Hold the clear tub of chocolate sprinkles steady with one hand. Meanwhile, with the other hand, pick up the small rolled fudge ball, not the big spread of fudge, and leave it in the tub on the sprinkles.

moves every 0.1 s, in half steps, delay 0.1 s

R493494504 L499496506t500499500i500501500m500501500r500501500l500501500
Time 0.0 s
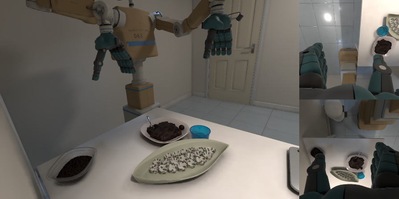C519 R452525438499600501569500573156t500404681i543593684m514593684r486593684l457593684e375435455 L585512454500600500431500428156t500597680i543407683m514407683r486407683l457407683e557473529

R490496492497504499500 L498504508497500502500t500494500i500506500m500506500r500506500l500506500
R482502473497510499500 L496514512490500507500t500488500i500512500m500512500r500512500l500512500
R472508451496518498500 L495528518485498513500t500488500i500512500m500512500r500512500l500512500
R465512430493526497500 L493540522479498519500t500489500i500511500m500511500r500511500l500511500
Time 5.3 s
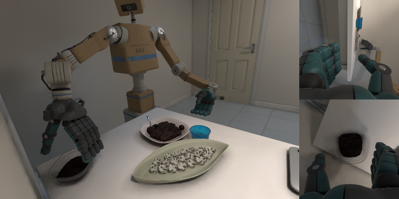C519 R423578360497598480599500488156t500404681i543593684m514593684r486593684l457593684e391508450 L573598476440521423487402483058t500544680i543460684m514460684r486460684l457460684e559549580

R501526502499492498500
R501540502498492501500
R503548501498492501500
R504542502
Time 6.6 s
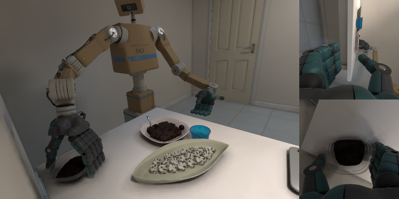C519 R423592359499598479600500495151t500409681i543586684m514586684r486586684l457586684e396516451 L573598476440521423488402483058t500544680i543460684m514460684r486460684l457460684e559549580

Rt500505503i500501501m500502501r500502501l500501501 L499496503
Rt500511506i500499502m500499502r500499502l500499502
R501496504t500511505
Rt500507502i500497501m500496501r500496501l500497501
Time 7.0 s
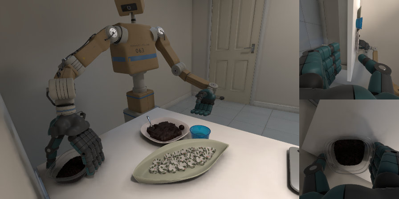C519 R423591359499598479600500494148t500412682i543586684m514586684r486586684l457586684e396516451 L573598476440521423488402483058t500544680i543460684m514460684r486460684l457460684e559549579

Rt500505501
hold
hold
hold
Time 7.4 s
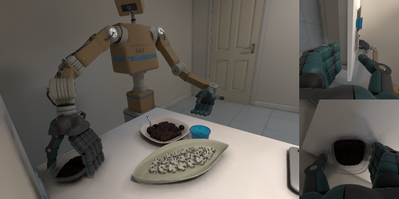C519 R423591359498598479600500495144t500414683i543584685m514584685r486584685l457584685e396516451 L573598476440521423488402483058t500544680i543460684m514460684r486460684l457460684e559549579

Ri500498500l500498500
hold
Rt500504501
Rm500498500r500498500
Rt500505501
Ri500498500m500498500r500498500l500498500
Rm500497500r500497500
hold
Rt500505501i500498501m500497501r500497501l500498501
Rt500506501i500497501m500497501r500496501l500497501
Rt500507501m500496501
hold
Rt500508502i500496501m500495501r500495501l500496501
Rt500508502m500495501r500495501
Rt500509502i500495501m500494501r500494501l500495501
Rt500510502
hold
Rt500510502m500495501r500495501
hold
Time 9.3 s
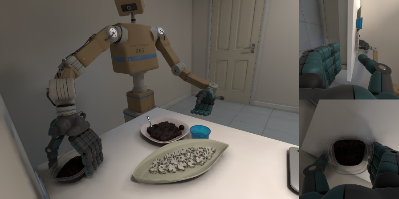C519 R423592359499598479600500495133t500420683i543579685m514579685r486579685l457579685e396516451 L573598476440521423488402483058t500544680i543460684m514460684r486460684l457460684e559549579

Ri500496500l500496500
hold
R499494503i500496500m500494500r500494500l500496500
R499486503
R499478503
R498472504t500510501i500496501r500495501l500496501
R501470504
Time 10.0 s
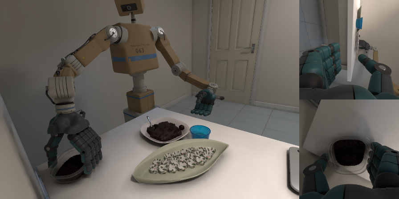C519 R423589359499598479600500495131t500420683i543577684m514577684r486577684l457577684e395515451 L573598476440521423488402483058t500544680i543460684m514460684r486460684l457460684e559549579

R499472503
R499476503t500510501i500495501m500494501r500494501l500495501
R501484504
hold
